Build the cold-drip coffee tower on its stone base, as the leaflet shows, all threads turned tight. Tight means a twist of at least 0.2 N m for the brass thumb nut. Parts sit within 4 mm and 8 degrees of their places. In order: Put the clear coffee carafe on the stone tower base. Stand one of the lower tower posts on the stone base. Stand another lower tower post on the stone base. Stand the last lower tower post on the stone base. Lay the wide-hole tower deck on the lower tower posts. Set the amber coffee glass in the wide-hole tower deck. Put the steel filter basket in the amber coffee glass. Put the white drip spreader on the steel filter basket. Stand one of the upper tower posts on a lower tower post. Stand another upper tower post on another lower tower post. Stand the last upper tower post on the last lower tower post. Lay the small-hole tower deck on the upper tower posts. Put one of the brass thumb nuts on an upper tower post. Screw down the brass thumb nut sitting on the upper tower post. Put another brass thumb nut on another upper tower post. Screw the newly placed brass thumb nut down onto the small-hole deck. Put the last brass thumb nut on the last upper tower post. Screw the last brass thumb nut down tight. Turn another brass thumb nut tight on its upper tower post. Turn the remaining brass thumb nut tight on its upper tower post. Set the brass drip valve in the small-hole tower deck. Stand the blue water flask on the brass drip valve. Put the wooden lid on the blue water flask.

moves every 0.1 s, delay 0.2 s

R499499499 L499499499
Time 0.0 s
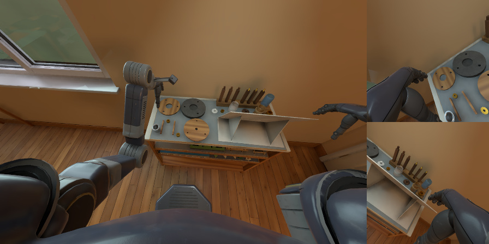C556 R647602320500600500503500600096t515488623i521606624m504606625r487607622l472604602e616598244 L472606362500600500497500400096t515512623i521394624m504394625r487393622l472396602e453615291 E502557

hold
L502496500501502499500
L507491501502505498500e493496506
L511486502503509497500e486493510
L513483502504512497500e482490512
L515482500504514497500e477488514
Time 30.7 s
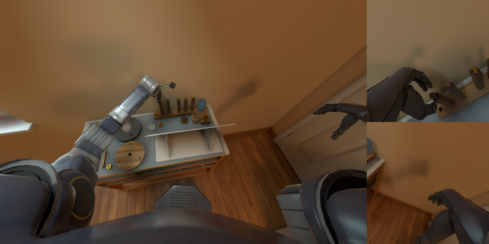C556 R648602320500600500503500600096t515488623i521606624m504606625r487607622l472604602e616598244 L463640387500600500519500402033t515477624i524430625m506430625r490460566l479460559e421601298 E502557

L499513499
L499507499
hold
hold
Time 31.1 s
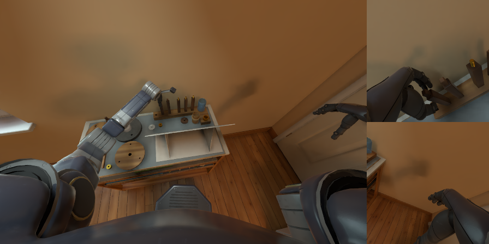C556 R648602320500600500503500600096t515488623i521606624m504606625r487607622l472604602e616598244 L463647387500600500519500402033t515477624i524430625m506430625r490460566l479460559e422603296 E502557

Lt500495500i500504500m500504500
Li500505500m500505500
Lt500495500i500505500m500505500
Lt500495500i500505500m500505500
Lt500496500i500505500m500505500
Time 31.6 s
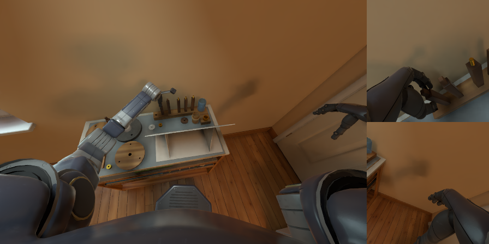C556 R648602320500600500503500600096t515488623i521606624m504606625r487607622l472604602e616598244 L463647387500600501519501402024t515473624i524434625m506434625r490460566l479460559e422603296 E502557

Lt500496500i500505500m500505500
Lt500501500i500506500m500503500
Lt500494498i499502499m500502499
L499500499t501487496i499504498m500504498r500500497l500500498
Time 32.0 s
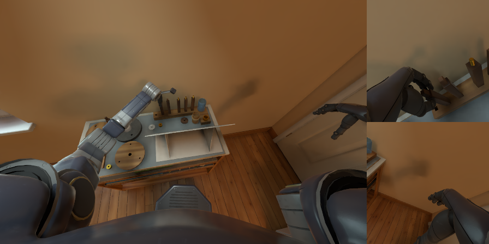C556 R648602320500600500503500600096t515488623i521606624m504606625r487607622l472604602e616598244 L463647387500600501519501402018t515471625i524438626m506438626r490460566l479460559e422603296 E502557

Lt502481494i499505497m499506497
L499498499t502483495r500500497l501500497
L499490499i499508498m499507497r500500497e497494504
L498482497t501485496r500500497l501500498
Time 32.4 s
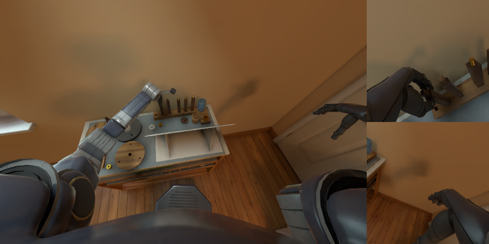C556 R648602320500600500503500600096t515488623i521606624m504606625r487607622l472604602e616598244 L463647387500600501519501402015t515469624i524438625m506438625r490460564l479460558e422603296 E502557

L489478490500497500500r500500497l500500498
L479478482500494499500
L469487473500491499500r500499497l500500498
L462496466500488500500e483513472
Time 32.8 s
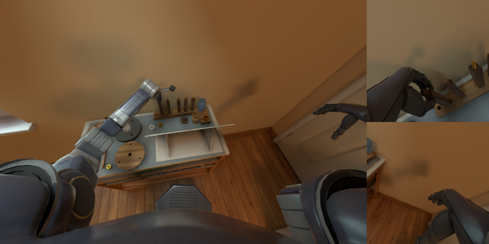C556 R648602320500600500503500600096t515488623i521606624m504606625r487607622l472604602e616598244 L460639385500600501522501403015t515469624i524439626m506438625r490460560l479460555e418602294 E502557

L459500464499487500500r500499498l500499498
L458500464499487500500
L459501464500487500500r499499498l500499498
L459501464500487501500e494514464
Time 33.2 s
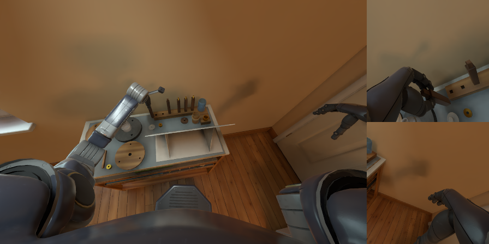C556 R648602320500600500503500600096t515488623i521606624m504606625r487607622l472604602e616598244 L444637370501600501539501408015t515469624i524439626m506438625r490459558l479460553e412609280 E502557

L459501463499487501500e496512464
L459501464499488500500r500498499l500499499e500512464
L463505467499489500500e505512466
L468510472499490500500e509511470
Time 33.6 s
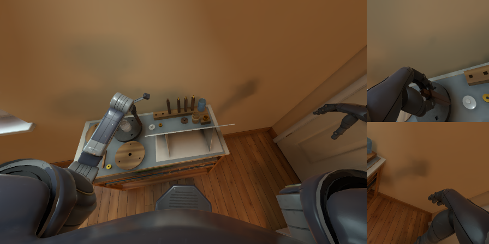C556 R648602320500600500503500600096t515488623i521606624m504606625r487607622l472604602e616598244 L426637355500600501557501418015t515469624i524439626m506438625r490459556l478459551e411616263 E502557

L481515483500494500500e510508479
L493517494
L498511498
L499504499499499501500
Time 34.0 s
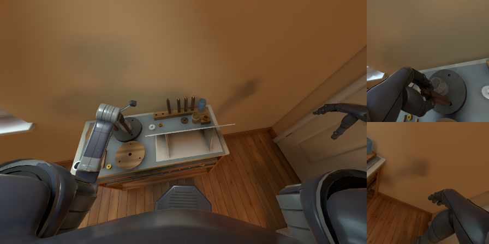C556 R648602320500600500503500600096t515488623i521606624m504606625r487607622l472604602e616598245 L416642345501600501566501425015t515469624i524439626m506438625r490457556l478458551e415620253 E502557

hold
L499499499500500500500
hold
L500500500
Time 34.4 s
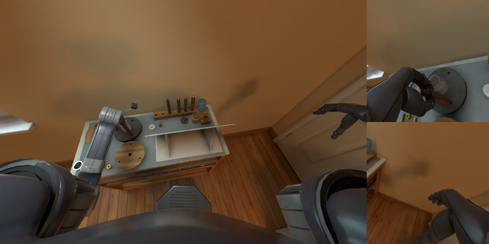C556 R648602320500600500503500600096t515488623i521606624m504606625r487607622l472604602e616598244 L415644345500600500567500425015t515469624i524439626m506438625r490457556l478458551e415620252 E502557

L500501500
L500503500500499500500
L500504500
L499504499
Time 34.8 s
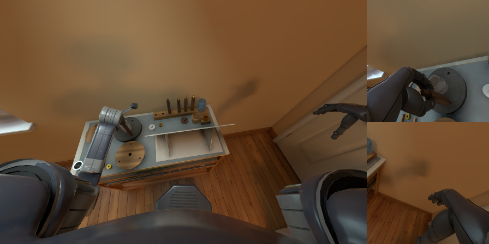C556 R648602320500600500503500600096t515488623i521606624m504606625r487607622l472604602e616598244 L415645345500600500567501425015t515469624i524439626m506438625r490457556l478458551e416620253 E502557

L499504498501500500500
L499504498
L499504498
L499505498
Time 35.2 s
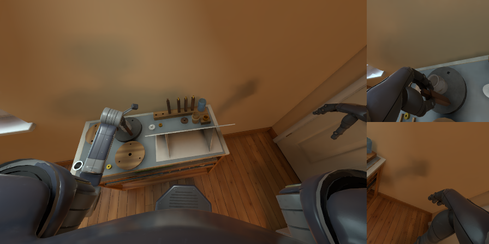C556 R648602320500600500503500600096t515488623i521606624m504606625r487607622l472604602e616598244 L415647345500600501567501426015t515469624i524439626m506438625r490457556l478458551e417621251 E502557

L499504499501500499500
L499502499
L499500499500500500500
L500500499
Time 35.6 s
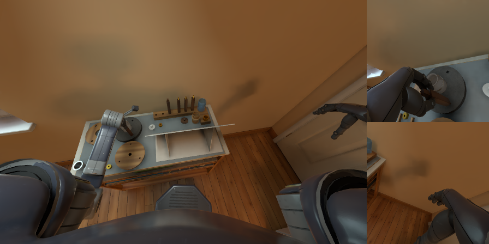C556 R648602320500600500503500600096t515488623i521606624m504606625r487607622l472604602e616598244 L415649345500600502567501426015t515469624i524439626m506438625r490457556l478458551e418622250 E502557

hold
hold
hold
hold
hold
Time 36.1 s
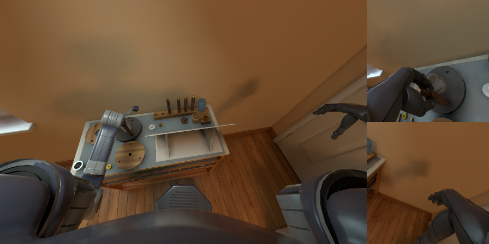C556 R648602320500600500503500600096t515488623i521606624m504606625r487607622l472604602e616598244 L415649345500600502567501426016t515469624i524438626m506438626r490457556l478458551e418622250 E502557

hold
Lt501492498i499504499m500504499
Lt499500500i500501500m500501500
Lt500502500i500498500m500498500
Lt500503500i500497500m500497500
Lt500503500i500496500m500496500
Lt500506500i500492500m500493500r500501502l500501501
Li500494500r500503503l501503503
Lr500502506l500501504
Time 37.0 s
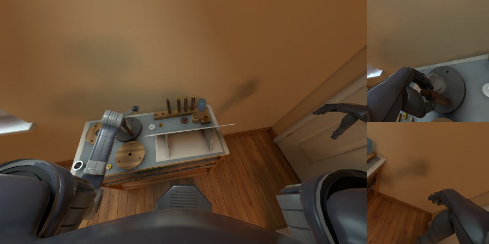C556 R648602320500600500503500600096t515488623i521606624m504606625r487607622l472604602e616598244 L416649345500600502567501426025t515473624i524434626m506433626r490457556l478458551e418622250 E502557

Lr500501504l500501503
Lr500500503l501501506
Lr500500502
Lr500500502
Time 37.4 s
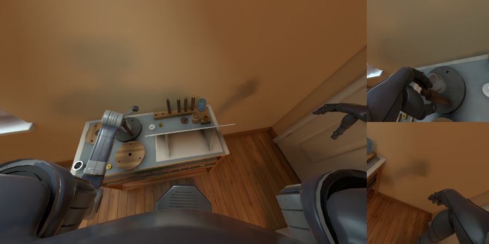C556 R648602320500600500503500600096t515488623i521606624m504606625r487607622l472604602e616598244 L416649345500600502567501426032t514477624i524430626m506430626r490460561l478461556e418622250 E502557

L499492499r500500502
L499480499r500500502
L505473503500502500500r500500502e484491516
L516471511500505500500r500500502e482487526
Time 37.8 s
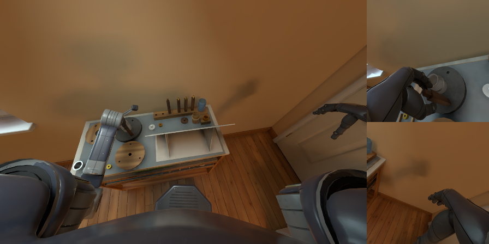C556 R648602320500600500503500600096t515488623i521606624m504606625r487607622l472604602e616598244 L415645345500600502567501426033t514477624i524430626m506430626r490460564l479461559e417621252 E502557

L527477519500507500500e486486534
L535486526500509500500e492486538
L539492529500510500500e497486539
L541493529500510500500e502486539
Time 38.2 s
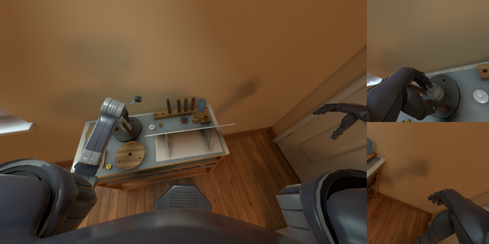C556 R648602320500600500503500600096t515488623i521606624m504606625r487607622l472604602e616598245 L427635353500600501559501419033t514477624i524430626m506430626r490460566l479461559e411615266 E502557

L541494528500511499500e505485538
L540494528500511499500
L539493529500510500500
L540493529501510500500
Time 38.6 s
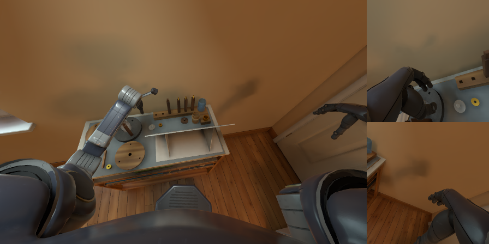C556 R648602320500600500503500600096t515488623i521606624m504606625r487607622l472604602e616598244 L445632367500600500545500411033t514477624i524430626m506430626r490460566l479461559e412608282 E502557

L540493529501511500500
L539494529500511500500e518480532
L538494527500510499500e519480529
L535494525501509499500e521482525
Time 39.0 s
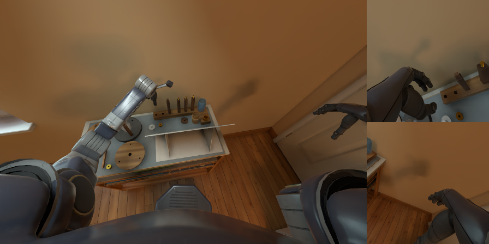C556 R648602320500600500503500600096t515488623i521606624m504606625r487607622l472604602e616598244 L463630380500600500530500405033t514477624i524430626m506430626r490460566l479461559e420600298 E502557

L526498519501507500500
L515505511501504500500
L505508504501502500500
L500504500
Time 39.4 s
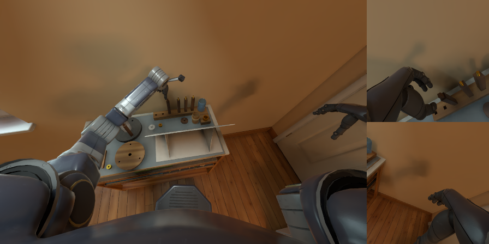C556 R648602320500600500503500600096t515488623i521606624m504606625r487607622l472604602e615598244 L476630389500600500520500402033t515477624i524430626m506430626r490460566l479461559e427595306 E502557

hold
hold
hold
L499509499
L499518499
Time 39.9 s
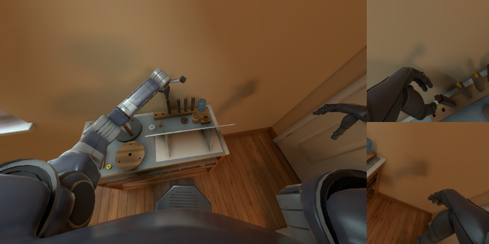C556 R648602320500600500503500600096t515488623i521606624m504606625r487607622l472604602e616598244 L476631390500600501519501402033t515477624i524430626m506430626r490460566l479461559e428595306 E502557

L499520499
L499518499
L498518498
L499517499
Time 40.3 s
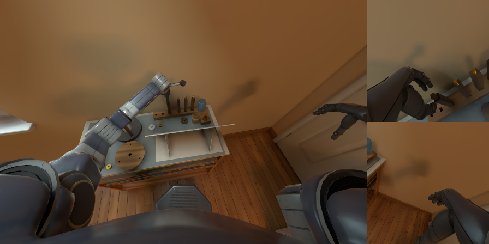C556 R648602320500600500503500600096t515488623i521606624m504606625r487607622l472604602e616598244 L476639390500600501519501402033t515477624i524430626m506430626r490460566l479461559e429598304 E502557

L499515499
L499513499500501500500
L499507499
hold
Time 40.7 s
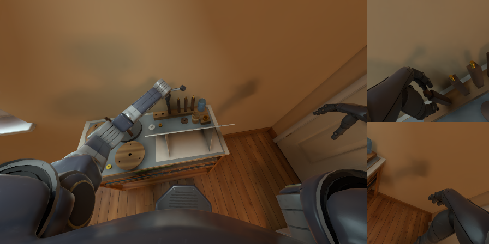C556 R648602320500600500503500600096t515488623i521606624m504606625r487607622l472604602e616598244 L476646390500600501519501402033t515477624i524430626m506430626r490460566l479461559e430601302 E502557

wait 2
L499500499
Lt500495500i500506500m500506500
hold
Lt500495500i500507500
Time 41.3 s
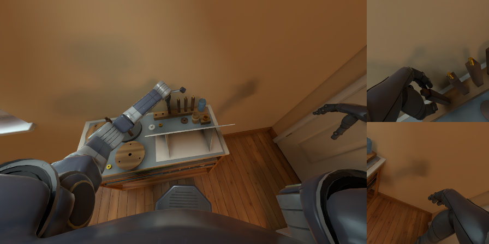C556 R648602320500600500503500600096t515488623i521606624m504606625r487607622l472604602e616598244 L476647390500600500519501402032t515477624i524430626m506430626r490460566l479461559e430601302 E502557

Lt500495500i499507500m500506500
Lt500495500i499506500m500506500
Li500507500m500506500
Lt501497499i500503499m500501499
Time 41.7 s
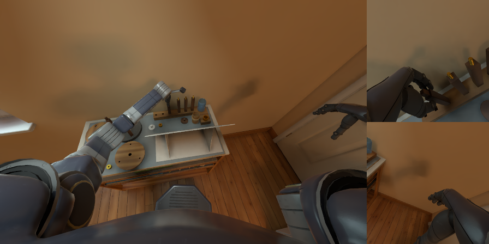C556 R648602320500600500503500600096t515488623i521606624m504606625r487607622l472604602e616598244 L476647390500600500518501402018t515471625i524439626m506438626r490460566l479461559e430601302 E502557

Lt501490497i499505498m500503498r500500499l500499499
Lt502483495i498506497m500505497r500500497l500500497
Lt502483495i498508497m500507497l501500497
L499494499t502483495i499509497m500508497r500500497l501500497
